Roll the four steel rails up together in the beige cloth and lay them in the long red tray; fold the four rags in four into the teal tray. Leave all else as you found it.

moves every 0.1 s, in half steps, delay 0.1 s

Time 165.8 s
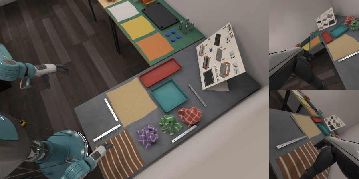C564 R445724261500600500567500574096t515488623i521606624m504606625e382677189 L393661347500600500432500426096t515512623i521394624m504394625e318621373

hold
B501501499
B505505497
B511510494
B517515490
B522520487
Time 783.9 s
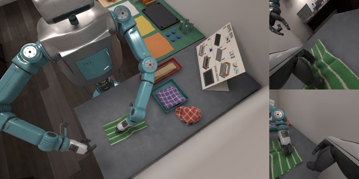C564 R431714274531590530581491442017t515524624i515569625m507543574e335650303 L471750303499600499586501551067t514495624i521412625m504412625e511675376

Lt501486500i500508500m500504500
Lt502475499i500515500m500507500
Lt502469496i499519499m500510499
Lt502475495i499516498m500510499
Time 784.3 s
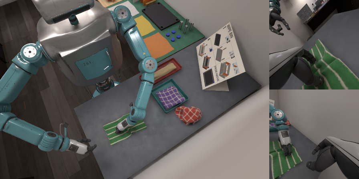C564 R431714274531590529581491442017t515524624i515569625m507543574e335650303 L471750303499600499586501551054t515486624i521419625m504416625e511675376

Lt501488497m500509499
Lt500500501i500505499m500507500
Lt499506503i501500501m500504501
Lt499507502i501498501m500501501
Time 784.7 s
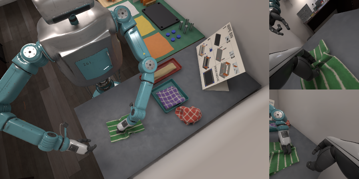C564 R431714274531590530581491442017t515524624i515569625m507543574e335650303 L471751303499600499586501551018t517464620i520434623m504427624e511675376

Lt499511502i501494501m500497501
Lt499517502i500489501m500493501
Lt499517502i500489501m500493501
Lt500516502i500490501m500493501
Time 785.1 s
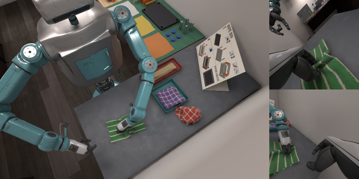C564 R431714274531590529581491442017t515524624i515569625m507543574e335650303 L471750303499600499586501551034t515475623i521427625m504425625e511675376

Lt500513502i500493501
Lt500511501m500496500
Lt501510500i500499500
Lt501499500m499500500
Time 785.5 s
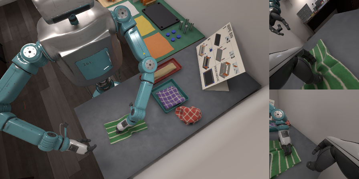C564 R431714274531590529581491442017t515524624i515569625m507543574e335650303 L471750303500600499586501551052t514486624i521419626m504419625e511675376

Lt501490499i500505499m500503499
Lt502481498i500510499m500507499
Lt502472495i499515498m500509499
Lt502478495
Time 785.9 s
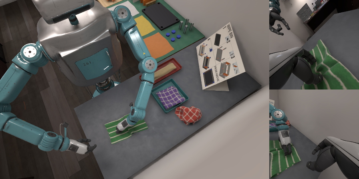C564 R431714274531590529581491442017t515524624i515569625m507543574e335650303 L472750303500600499586500551037t515476623i521425625m504423624e511675376

Lt501490498i500507499m500506500
Lt500501501i500502500
Lt499506503i501499501
Lt499506503m500501501
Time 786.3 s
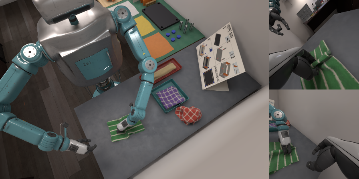C564 R431714274531590530581491442017t515524624i515569625m507543574e335650303 L471750303499600499586501551014t517461620i521434624m504430624e511675376

Lt499505502
Lt499505502m500501501
hold
Li500499501
Lt500506501i500497501m500499500
Lt500511501i500495500m500496500
Lt500514501i500494500m500494500
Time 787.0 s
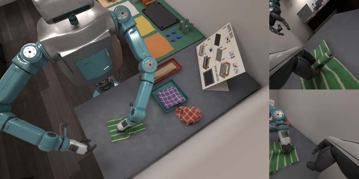C564 R431714274531590529581491442017t515524624i515569625m507543574e335650303 L471750303499600499586501551021t515467623i521432625m504431625e511675376

Lt500513501i500494500
Lt500512501i500495501m500496501
Lt500510501
Lt501509501
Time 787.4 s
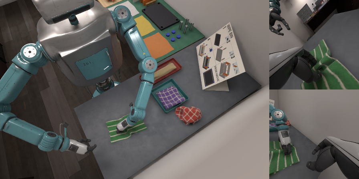C564 R431714274531590530581491442017t515524624i515569625m507543574e335650303 L471750303499600499586501551037t515478624i521426625m504426625e511675376

Lt501501501i500502500m500502500
Lt501494500i500503500
Lt501485498i500508499m500504499
Lt502478495i499513497m500506498
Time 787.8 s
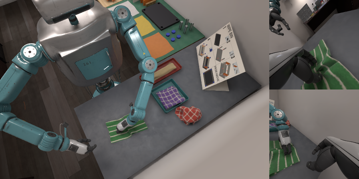C564 R431714274531590529581491442017t515524624i515569625m507543574e335650303 L471750303500600499586501551038t515479624i521427626m504427625e511675376

Lt502475493i499516496m500509498
Lt502482494i499513496m500508498
Lt501492498i500506499
Lt500501501i500502500m500502500
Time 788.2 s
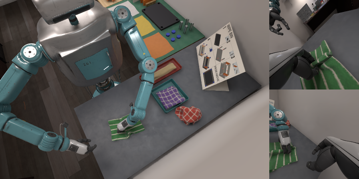C564 R431714274531590530581491442017t515524624i515569625m507543574e335650303 L471751303499600499586501551005t516458619i520440623m504435623e511675376

Lt500502502m500501501
Lt500502502i500501500m500501501
Lt500495499i500505499m500504500
L502502501i500505499
L500502500t501486494i500511496m500507498
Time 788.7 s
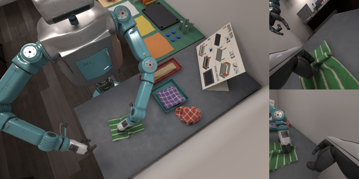C564 R431714274531590529581491442017t515524624i515569625m507543574e335650303 L471751303499600499586501551004t516459621i520441623m504438624e511675376

L500500500t502485494i500511496
Lt501486495i500510497
Lt501487495
Lt501489496i499509497m501504499
Lt500491497i499508498
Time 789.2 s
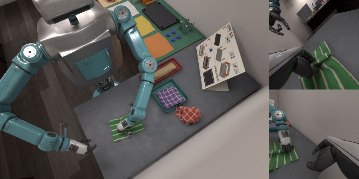C564 R431714274531590530581491442017t515524624i515569625m507543574e335650303 L471750303499600499586501551002t516458622i521442624m505441624e511675376

Lt500495499i500506499m500503500
Lt500496499i500505499
Lt500495498i500506498
L499500502t501488495i499510496m500506498
L499498502t501485494i499512496
L500496500t502483492i500513495m501507497
L498496499t502482492i500513495
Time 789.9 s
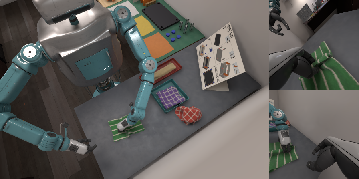C564 R431714274531590530581491442017t515524624i515569625m507543574e335650303 L471750303499600500586501551001t516458622i520443624m504442624e511675376

Li500514494
Lm500507497
Lt501481492
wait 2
L500504500t501484493i498512495m500506497
L502508501t500494498i499506498m500502499
